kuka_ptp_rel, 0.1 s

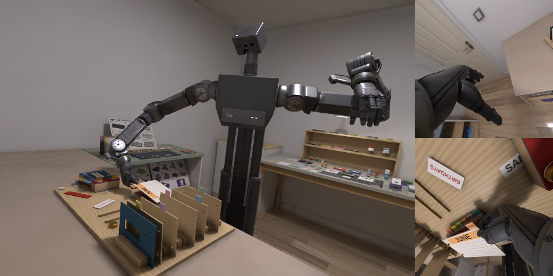R joints -21 66 -12 80 120 -60 73, 327 -389 67, 25 95 -19, -10 -17 -98, 0, tips 12 35 103, 19 43 105, 5 44 105, -8 35 47, -18 35 43. L joints -45 82 68 133 80 -81 36, 396 360 419, 0 0 -100, -100 0 0, 81, tips 13 10 103, 18 -89 104, 3 -90 105, -11 -90 102, -24 -88 86. Torso joints 846. Base. Camera 1102 124 400, -96 -27 -12, -28 95 10

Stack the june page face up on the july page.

R: PTP_REL {A1 1.33, A2 1.71, A3 -2.60, A4 2.21, A5 -3.87, A6 1.91, A7 5.18}
R: GRIP(0.6)
